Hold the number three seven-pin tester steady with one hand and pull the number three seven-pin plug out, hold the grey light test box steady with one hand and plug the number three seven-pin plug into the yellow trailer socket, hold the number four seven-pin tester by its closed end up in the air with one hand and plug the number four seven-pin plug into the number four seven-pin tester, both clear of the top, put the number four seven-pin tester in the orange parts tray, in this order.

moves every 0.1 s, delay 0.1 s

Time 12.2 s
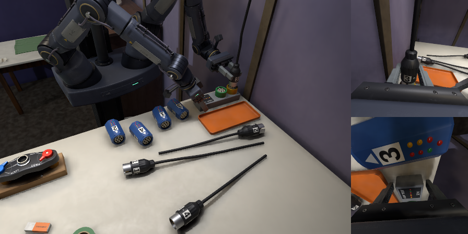C542 R534657447545587521458500591069e448556439 L570632460556519419418500443041e517547493

R498499500500500500460
R498499500500500499490
R499499500500500499490
R499499500500500500490
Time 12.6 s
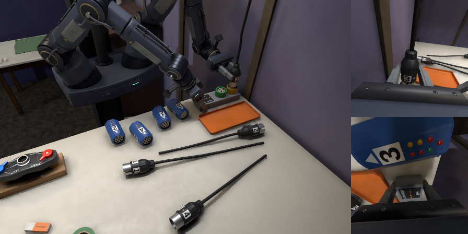C542 R534657447545587521458500591064e447556438 L570632460556519419418500443041e517547493

hold
hold
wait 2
L498502500
L498505500
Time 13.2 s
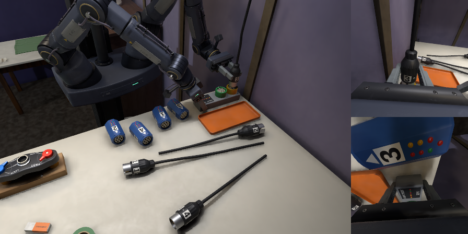C542 R534657447545587521458500591064e447556439 L570633460556519419418500443041e517547493

L499507500500500499500
L499508500
L499509500
L499510500
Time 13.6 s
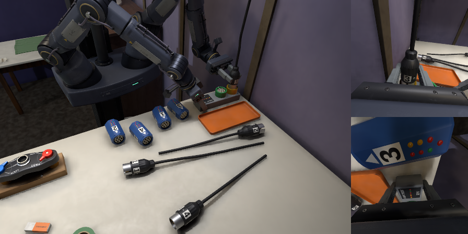C542 R534657447545587521458499591064e447556439 L570637460556519419418501443041e520551491

L498511501
L498513501501500501500
L498515501
L497514502503500502500
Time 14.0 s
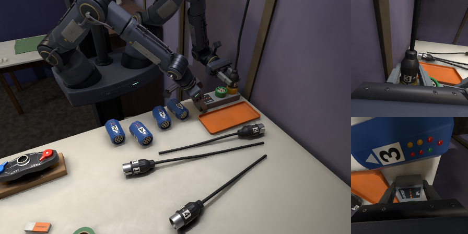C542 R534657447545587521459500591064e448556439 L570639460556517419418500443041e523555489

L497517503504500503500e502509492
L497519503
hold
L497515502
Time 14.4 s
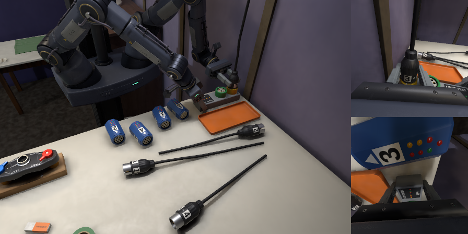C542 R534657447545587521459500591064e448556439 L570641460556517419417501444041e523557487

L498514502504500503500
L498513501503500502500
L498508501
R499500500 L498503501
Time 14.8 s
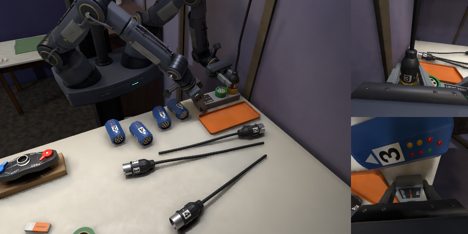C542 R534657447545587521459500591064e448556439 L570641460556516419417501444041e523557487

R498502500 L498499501
R497505500 L498495501501500501500
hold
R497505500499500501500 L499495500
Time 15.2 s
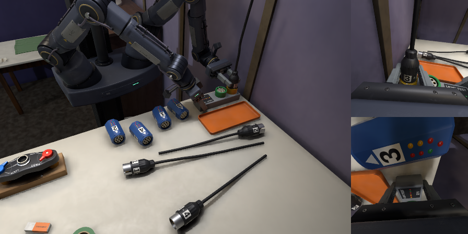C542 R534657447546586521458500591064e447556438 L570640460556519419418501443041e522555488

hold
hold
R498503500 L499498501
R499500500499500501517 L499500501500500501516
hold
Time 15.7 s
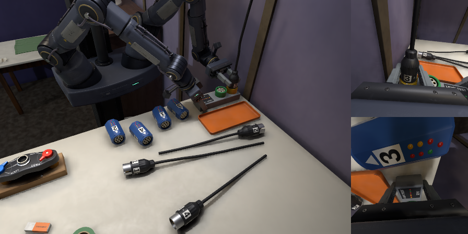C542 R534657447546586521458500591064e447556438 L570640460556519419417501444041e522555488

hold
hold
hold
hold
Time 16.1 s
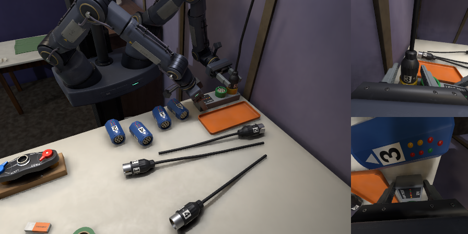C542 R534657447545587521458500591081e447556439 L570640460555519419417500444057e522555488

hold
hold
hold
R495492499 L494498506
R491484497500499500460 L488496514
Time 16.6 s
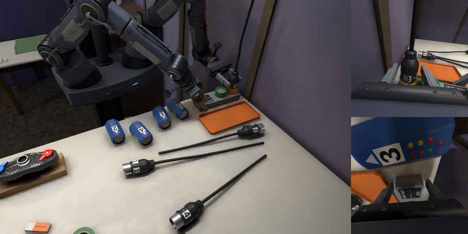C542 R534657447545587521458500591081e447555439 L570640460555519419417500444057e522555489

R486476494500496501460 L481493524502501500500
R483473492500492501460 L476492529504504500505e500492511
R483477493501486503500 L473494524508510500500e495489509
R485486494501479504460 L473497513512516500500e488485507
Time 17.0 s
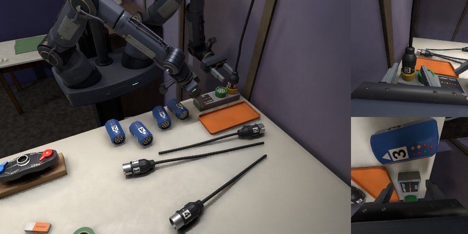C542 R528648444542587524451499587067e440550436 L562638471552523418415503447057e522551493

R485493494501475505500 L473499500515519498500e480482503
R484495492500472506500 L471500493517522494500e474482498
R482495488500470506500 L470499487516523491500e472485493
R480495484500470506500 L470500484515522488500e472488490
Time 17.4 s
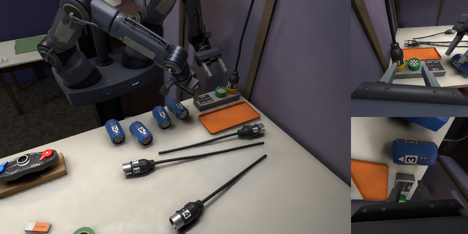C542 R522645441523590537423494563034e440556429 L550638470530539413405517475062e512544493

R478496481499471506500 L471500481512521485500e474492488
R478496479498471506500 L472501479509521484500e478497486
R478496476498471506500 L474501478505522483500e483501485
R478496472498470505500 L476501477503523482500e488505484
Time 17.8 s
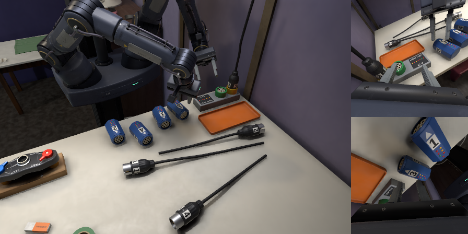C542 R513643433499591540404487526034e443562426 L539638462512548413408539509062e502542488

R480497470497472505500 L480503477500521482500e494509484
R482497470496473505500 L483503478498519484500e498511484
R483497467495471505500 L488504482497514489500
R483497463495470504500 L492503487498509493500
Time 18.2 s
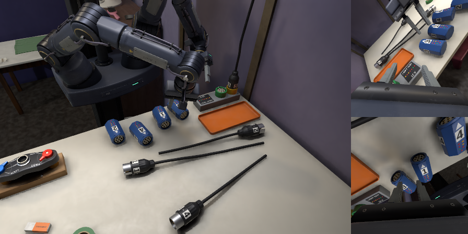C542 R505642420477592531403480486034e447568425 L531640453497547412427559533062e500545482

R485497461494470503500 L496502494
R487497459494469503500 L498499498499501499500
R491497458493469503500
R494498457493470502500
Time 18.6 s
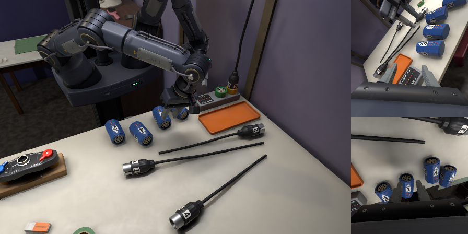C542 R499640401462592507422472443034e450571425 L530641450495545411431563536062e501546480

R497499459494471501500
R499499459494471500500
R502499460493472500500
R505498458493471499500
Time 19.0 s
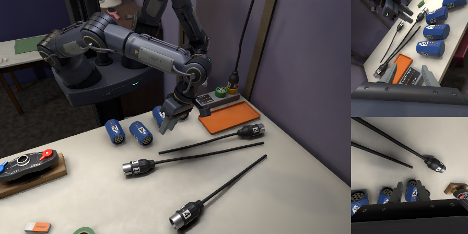C542 R499640383463591483452465419034e450572425 L530641450495545411431563536062e501546481

R508499459493470498500
R511500459493469497500
R513500461494469497500
R515501463494470496500
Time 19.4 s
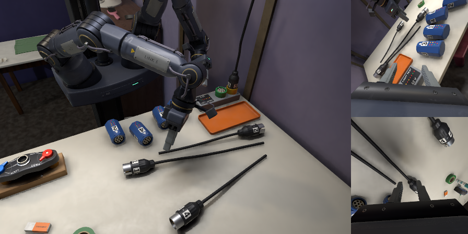C542 R502640368475590464484459410034e447571423 L530641450495545411431563536062e501546481

R517501466494470495500
R518501469495470494500e486500484
R518502473496471494500e484503482
R517502476496473494500e484505481
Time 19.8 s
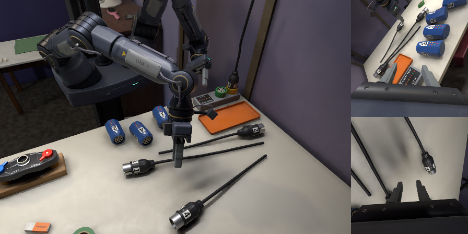C542 R510641352502587451524452416034e441571417 L530641450495545411431563536062e501546481

R519503477497474494500e487510482
R519505478498475494500
R516506482498482495500
R511505486499488497500
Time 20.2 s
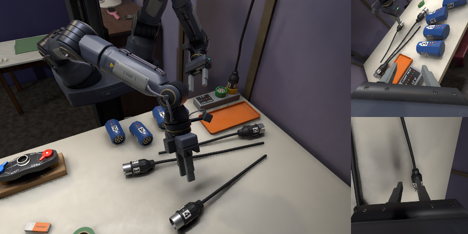C542 R517643344523585452546447428034e437576410 L530641450495545411431563536062e501546481

R506503494499494498500
hold
hold
hold
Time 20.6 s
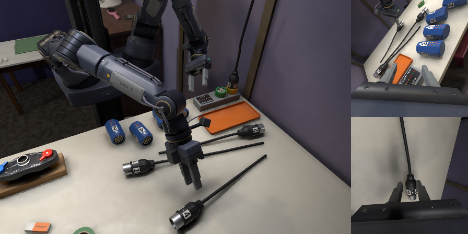C542 R519644341528583453550445433034e437578409 L530641450495545411431563536062e501546481

R501504498
R503510494
R505518489
R506521487
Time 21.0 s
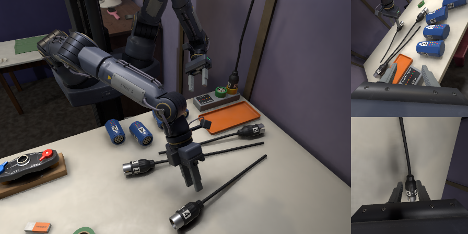C542 R520647339528583453550445433034e439584408 L530641450495545411431563536062e501546481

R506521488
R506517490
R504512494
R501506498
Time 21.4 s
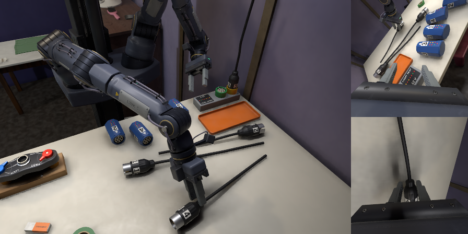C542 R523656334528584453550445433034e445597410 L530641450495545411431563536062e501546481

R499501499
hold
hold
R499499502500501500466
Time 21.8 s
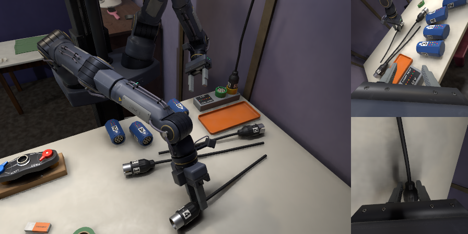C542 R523657333528583453550445433034e446599410 L530641450495545411431563536062e501546481

hold
hold
hold
hold
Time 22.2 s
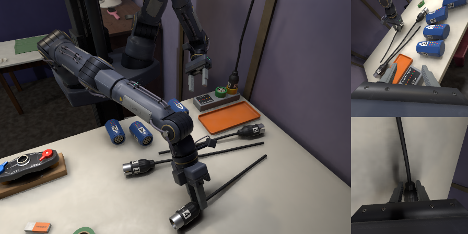C542 R523657333528584452549445432023e446599410 L530641450495545411431563536062e501546481

hold
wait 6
R496493503501500499500
R494485505
R491472507501500498500
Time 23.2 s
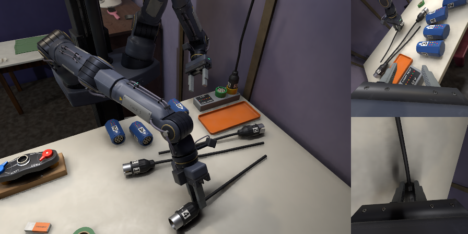C542 R522654334528584453548445432023e444594409 L530641450495545411431563536062e501546481

R489466510502500497500
R488463510503501497500 L498499500501502499500
R488465510504504498500 L496500499503506498500
R490475508506508499500 L493500498507512496500
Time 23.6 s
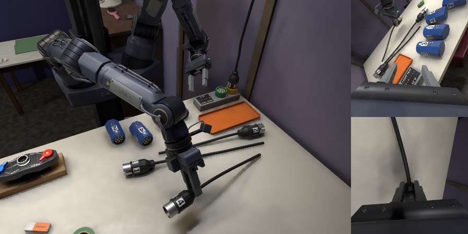C542 R518640338530584456545446428023e436579408 L529641450492547412433563540062e500546480

R491484506507512500500 L489501496510518494500e483498494
R491490505508515500500 L483500493512523493500e476498491
R489491504508516500500 L478500490513525492500e470498490
R487489505508516500500 L472499486513525490500e463498490
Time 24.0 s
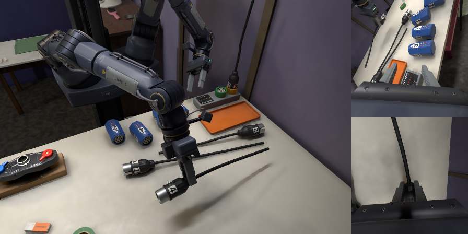C542 R515636340523588459531454417023e438578409 L524641448475559424452561563062e490544478

R485487506508517500500 L468499482512525489500e457499490
R482484507508517499500 L466498479512524489500e455501491
R481483508508517498500 L465498477511523488500e453503493
R479481509508517498500 L462497476510523487500e451505494
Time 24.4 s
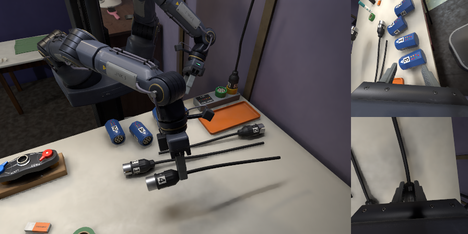C542 R509630342515593465509464407023e437575410 L511641440462576448488552585062e471544475

R479481510508516497500 L461498474510523486500e449509495
R478479510508516497500 L459498471510523485500e449512497
R479480510507515497500 L460499471509522484500e452516498
R479479510507515496500 L461499471507523483500e454518499
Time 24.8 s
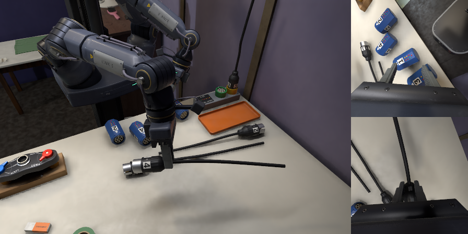C542 R500622346512596473485475404023e431568410 L494640429467590472527538589062e450549474

R477478511507516495500 L462500471506523482500e456521499
R476477512507516494500 L465501472505521482500e461522500
R477477513506516494500 L470503475504520483500e466523500
R478479512506516494500 L476505478502519483500
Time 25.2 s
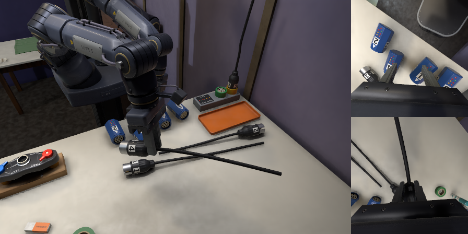C542 R491613350514597479461486409023e420557411 L479640416486598488562518576062e432558475

R479480511506515494500 L480507480501518483500
R479480512505516494500 L485508485500514487500
R478480513505517493500 L490508491500509492500
R480483514504517492500 L497504497
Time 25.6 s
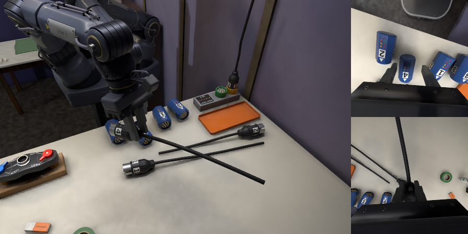C542 R482605354519597483440497420023e408549415 L471644409505600491580501560062e424566476

R482485512504516492500e471485509 L499501499500501499500
R484488512503515492500
R485491512502512493500
R488494512501508496500
